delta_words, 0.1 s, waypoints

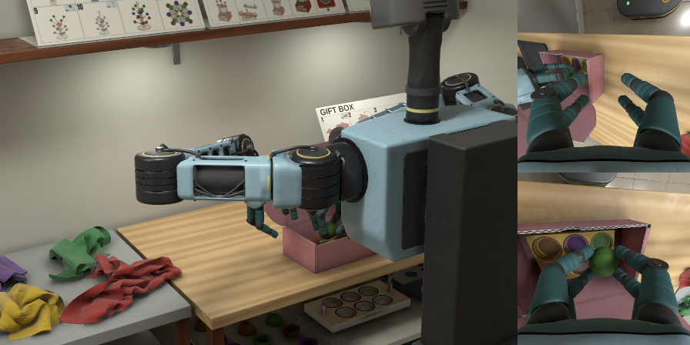R 147 738 1726, -20 97 -12, -83 -23 -51, 25, tips 19 -20 131, 19 21 130, -19 20 130, -19 -20 130. L 26 673 1620, 43 87 26, -75 50 -44, 46, tips 18 31 131, 19 -31 131, -19 -31 131, -19 30 131. Base. Camera 827, -1 32 95, 100 3 0

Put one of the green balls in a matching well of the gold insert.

R left 10 down 48 near 6 tipaway 0 close 15t500505498i500493498m500494498r500506498 L right 0 tipaway 0 open 1t500500500i500500500m500499500r500500500 B501500500
